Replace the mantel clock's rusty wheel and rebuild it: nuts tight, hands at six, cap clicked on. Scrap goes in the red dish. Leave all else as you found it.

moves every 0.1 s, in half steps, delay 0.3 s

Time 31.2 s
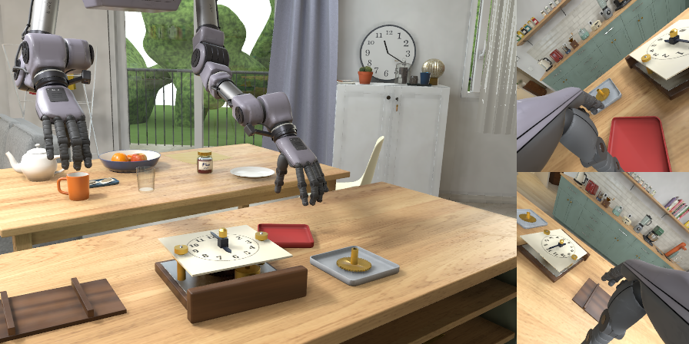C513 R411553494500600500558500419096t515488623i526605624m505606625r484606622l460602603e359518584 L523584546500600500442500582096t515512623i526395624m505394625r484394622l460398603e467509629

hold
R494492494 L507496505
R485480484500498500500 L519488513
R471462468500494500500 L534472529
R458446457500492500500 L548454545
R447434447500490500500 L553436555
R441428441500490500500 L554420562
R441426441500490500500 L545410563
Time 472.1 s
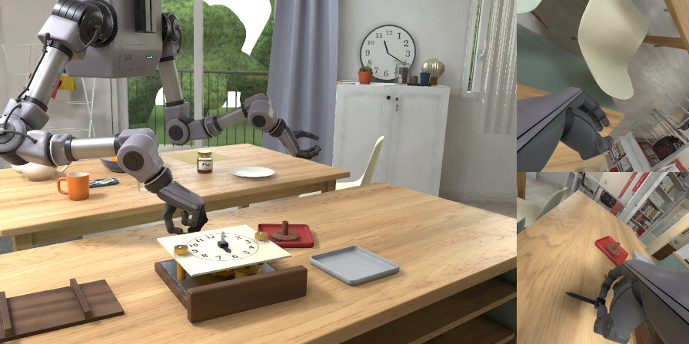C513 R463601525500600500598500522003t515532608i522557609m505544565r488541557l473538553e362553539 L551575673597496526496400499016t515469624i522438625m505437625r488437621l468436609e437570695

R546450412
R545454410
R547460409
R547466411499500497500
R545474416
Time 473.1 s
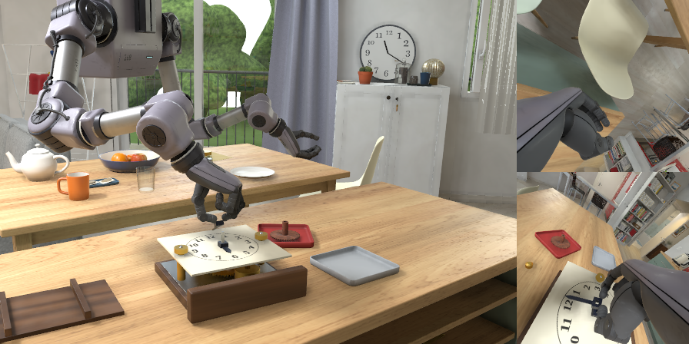C513 R485582482502600501598497522003t514532608i522557610m505545563r488542556l472539551e397541523 L551575672597496526496400499016t515469624i522438625m505437625r488437621l468436609e437570695

hold
hold
hold
R499498502501502498500
R499498502503506499500
R499498502503508499500t504512494r500501499l500501500
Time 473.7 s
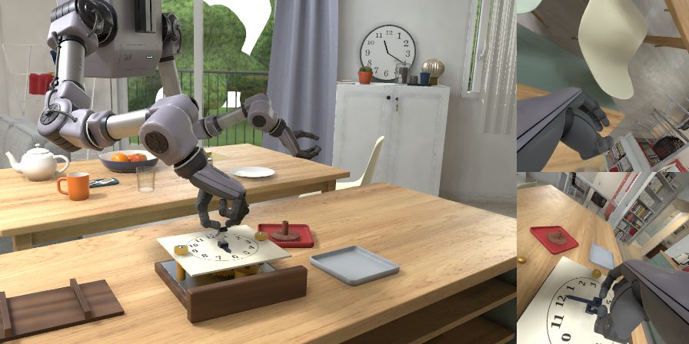C513 R485584481502600500598498522003t514532608i522557610m505545563r488542556l472539551e398542523 L551575673597496526496400499016t515469624i522438625m505437625r488437621l468436609e437570695

R501500503503508499500
R501498503503508499500
R499500502503508499500
R500504500
R500510500
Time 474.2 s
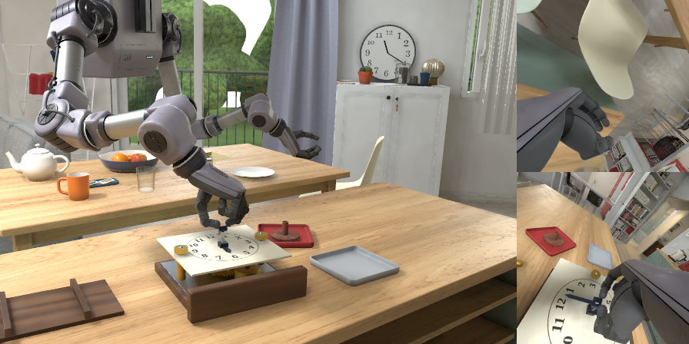C513 R485584482503600502599496517003t515532608i522557610m505545563r488543555l472540551e396542524 L551575673597496526496400499016t515469624i522438625m505437625r488437621l468436609e437570695

R500512500
R498514499
R499500502
hold
R499500502
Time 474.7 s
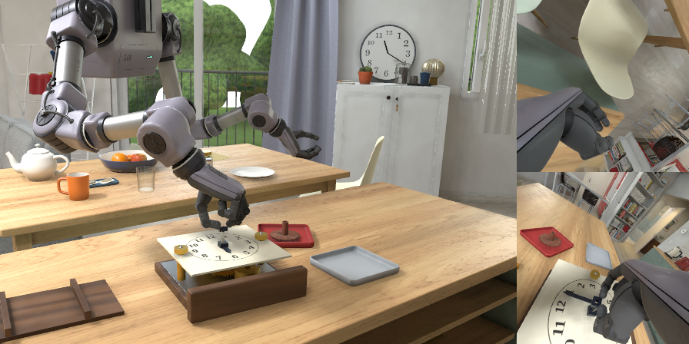C513 R486584482504600503599495514004t516532608i522557609m505545563r488543555l472540551e396543524 L551575673597496526496400499016t515469624i522438625m505437625r488437621l468436609e437570695

hold
hold
hold
R497498501
R497494501501498498500
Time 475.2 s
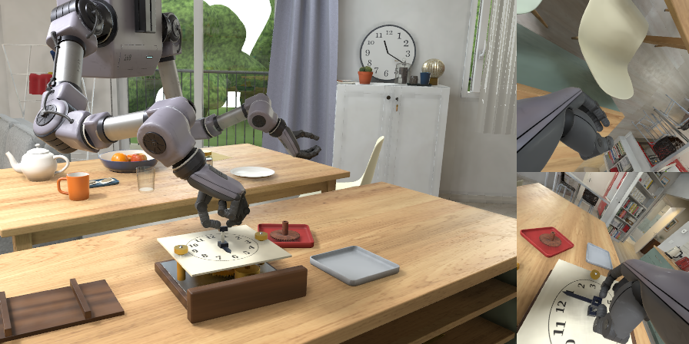C513 R486584482504600503599496514003t516532608i522557610m505545563r488543555l472540551e396543524 L551575673597496526496400499016t515469624i522438625m505437625r488437621l468436609e437570695

hold
hold
hold
R499496496497496501500
R500494494495494502500
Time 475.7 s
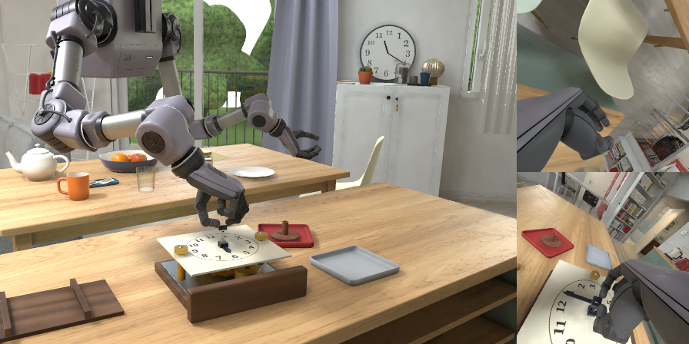C513 R485583482505600503599495515003t516532608i522557610m505545563r488543555l472540551e395542523 L551575673597496526496400499016t515469624i522438625m505437625r488437621l468436609e437570695

R501490492494492504500
R502492494497492503500
R502494494
R501498498499498502500
hold
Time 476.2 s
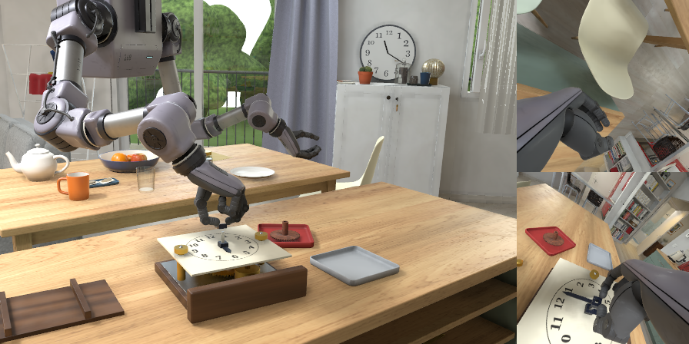C513 R485582481503600500598497520003t516532608i522557610m505545563r488543555l472540551e397541523 L551575673597496526496400499016t515469624i522438625m505437625r488437621l468436609e437570695

R500500500
hold
R500502500499500502500
R499506502
R501510504499500502500
R499512502
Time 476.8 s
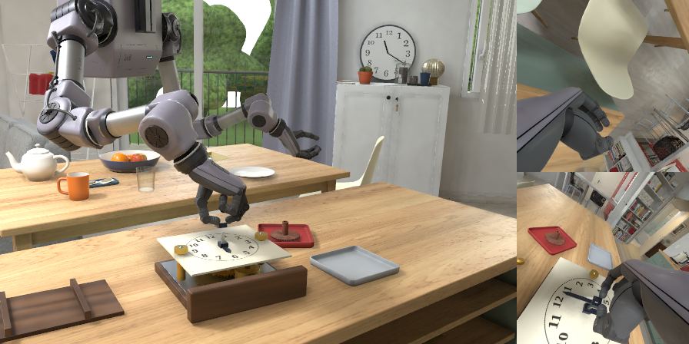C513 R485582480502600500598498521003t516532608i522557610m505545563r488543555l472540551e398541523 L551575673597496526496400499016t515469624i522438625m505437625r488437621l468436609e437570695

R500512500
R500512500
R500512500
R499516502
R499500502t502511496
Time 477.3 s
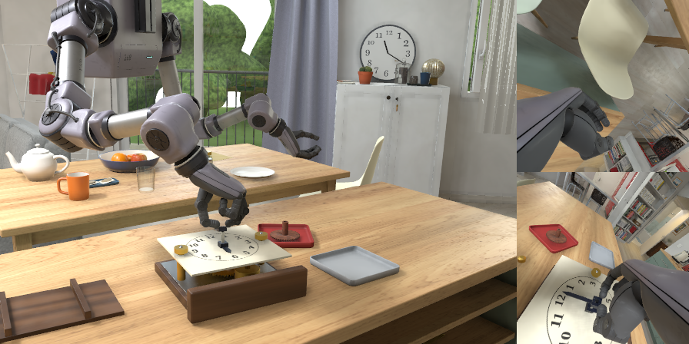C513 R485584481501600499598500521003t516532608i522557610m505545563r488543555l472540551e399542524 L551575673597496526496400499016t515469624i522438625m505437625r488437621l468436609e437570695

hold
hold
hold
Rt502512494
hold
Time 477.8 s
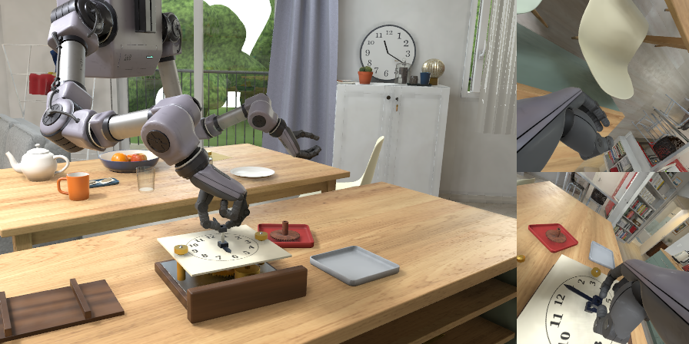C513 R485584481500600499598500521004t515532609i522556609m505545563r488543555l472540551e399542524 L551575673597496526496400499016t515469624i522438625m505437625r488437621l468436609e437570695

R500498500
R500490500
R500482500
R500484500
hold
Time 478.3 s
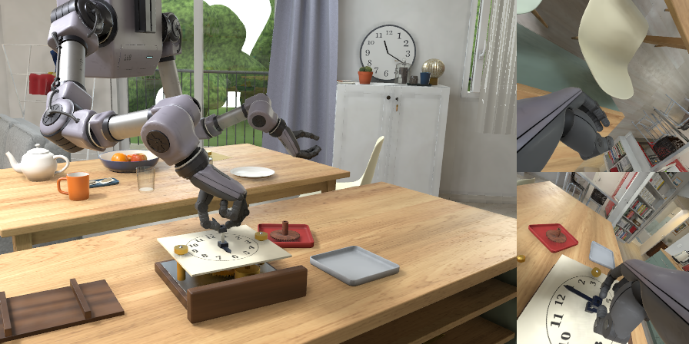C513 R485584481500600499598500521004t515532609i522556609m505545563r488543555l472540551e399542524 L551575673597496526496400499016t515469624i522438625m505437625r488437621l468436609e437570695

R499500502502500501500
hold
R500500500
R501500498499498502500
R501500498497494503500
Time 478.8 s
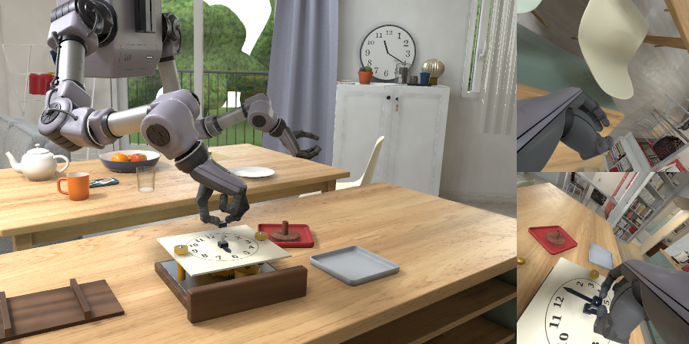C513 R485582481500600500598500521004t515532609i522556609m505545563r488543555l472540551e399541523 L551575673597496526496400499016t515469624i522438625m505437625r488437621l468436609e437570695

R503500499496490505500
R502500501496486505500
R502500501497488503500
R501502498497492503500
R501506498499496504500
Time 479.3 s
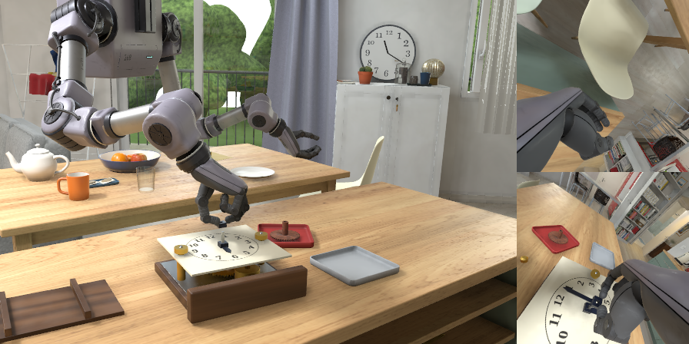C513 R485582481498600498597503525004t515532609i522556609m505545563r488543555l472540551e402541524 L551575673597496526496400499016t515469624i522438625m505437625r488437621l468436609e437570695

R500510500
R500512500t503512494i499490495
R497514501
R500512500
R500512500
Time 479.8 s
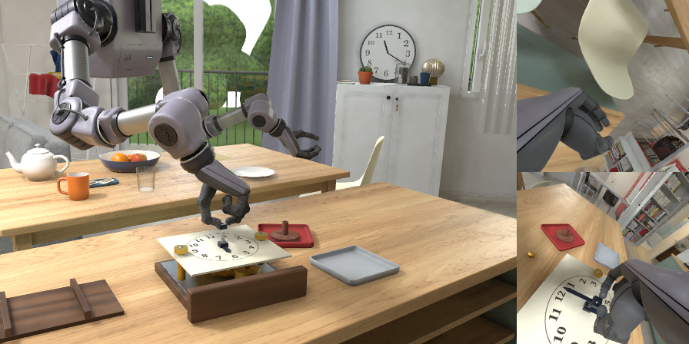C513 R486583480496600497595505531004t515532609i522556609m505545563r488543555l472540551e404541524 L551575673597496526496400499016t515469624i522438625m505437625r488437621l468436609e437570695

R500516500
R499500502
hold
hold
hold
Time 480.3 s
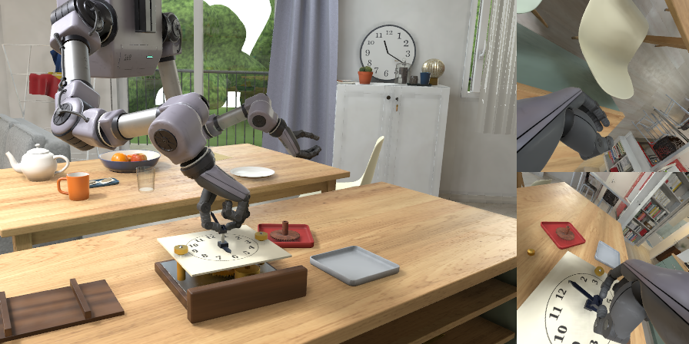C513 R486585480496600496595505531004t514532608i522557610m505545563r488543555l472540551e405541525 L551575672597496526496400499016t515469624i522438625m505437625r488437621l468436609e437570695

hold
hold
R497490501501498498500
R497482501499498497500
R499484502
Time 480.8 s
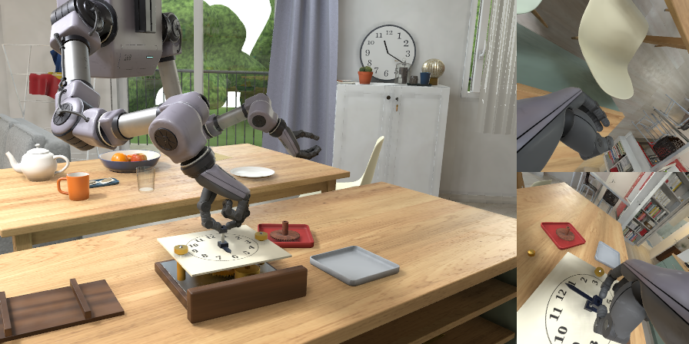C513 R486584480496600497595505531003t515532608i522557610m505545563r488543555l472540551e405541524 L551575673597496526496400499016t515469624i522438625m505437625r488437621l468436609e437570695

hold
R502498501
hold
hold
hold
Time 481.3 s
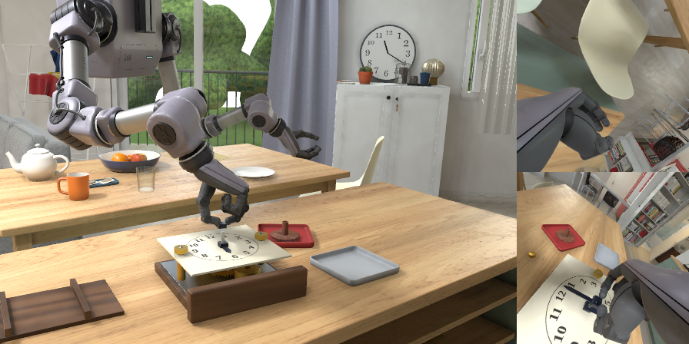C513 R486582481497600496595504531003t515532608i522557610m505545563r488543555l472540551e403541524 L551575673597496526496400499016t515469624i522438625m505437625r488437621l468436609e437570695

hold
R500502500498498499500
R500504500
R502506501498498499500
R502506501499498497500
R502508501
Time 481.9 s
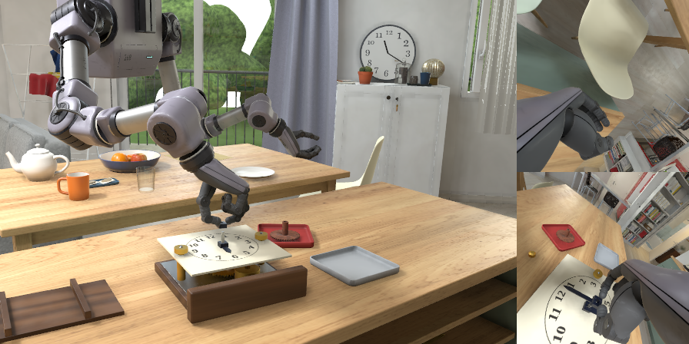C513 R486582481497600495595504532003t515532608i522557610m505545563r488543555l472540551e403541524 L551575673597496526496400499016t515469624i522438625m505437625r488437621l468436609e437570695

R500510500
R500514500
R500512500
R499514502
R497516501
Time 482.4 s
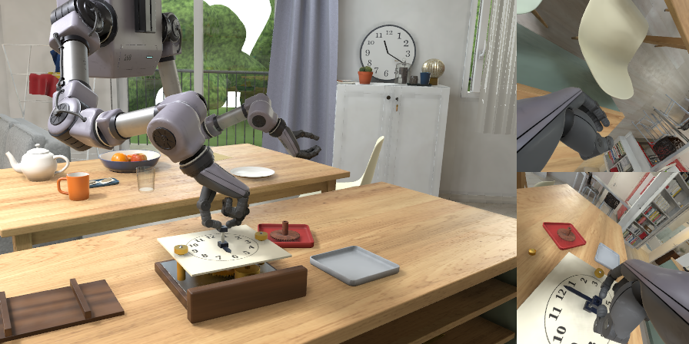C513 R486584481498600495594503533003t515532608i522557610m505545563r488543555l472540551e404542524 L551575673597496526496400499016t515469624i522438625m505437625r488437621l468436609e437570695

R497514501
R497514501
R497512501
R497510501
hold
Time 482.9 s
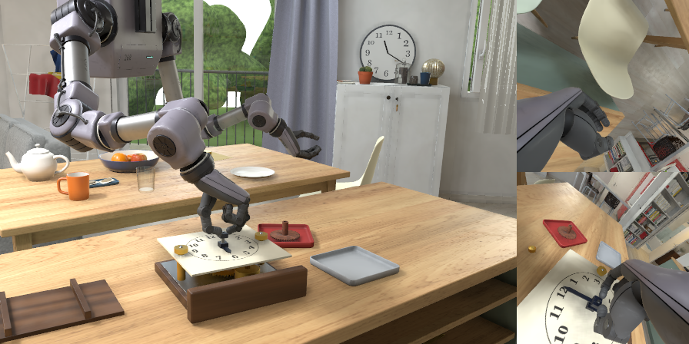C513 R486587481498600495594503533003t515532608i522557610m505545563r488543555l472540551e404542525 L551575673597496526496400499016t515469624i522438625m505437625r488437621l468436609e437570695

hold
Rt504512495i499489493
Rt503509496i499491495
Rt501504498i500496498
R499502502499498502500t499500500i500501500
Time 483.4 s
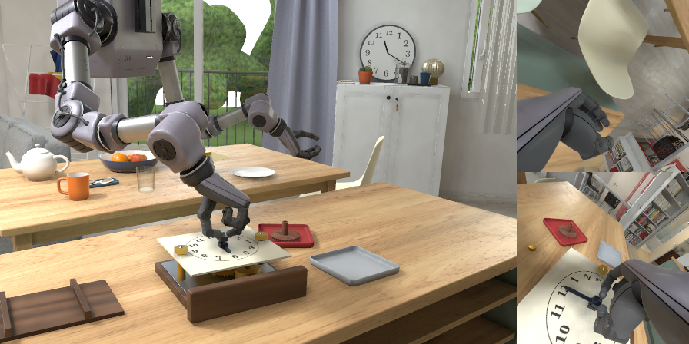C513 R486589480498600495594503533003t515532608i522557610m505545563r488543555l472540551e404543525 L551575673597496526496400499016t515469624i522438625m505437625r488437621l468436609e437570695

Rt500499500
R497500501500500500500t500498500i500501500
Rt500497500i500503500m500500502r500499502l500499501
Rt500495500i501507500m500499506r500499505l500499504
R502498501t500493500i501509499m500498507r500499505l501498505
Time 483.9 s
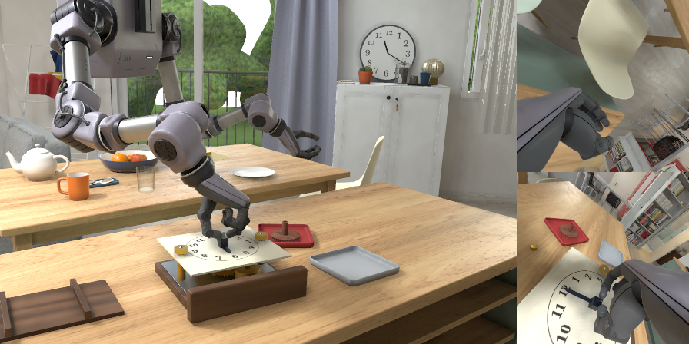C513 R486589481498600494594504533004t515531608i522558610m505545563r488543555l472540551e405543526 L551575673597496526496400499016t515469624i522438625m505437625r488437621l468436609e437570695

R502496501t501496500m500499507r500499505l500498506
R500482500m500500505r500499505
R500468500t500501500r500499505l500500503
R499466508m500501502r500499503
R500474523l500500501
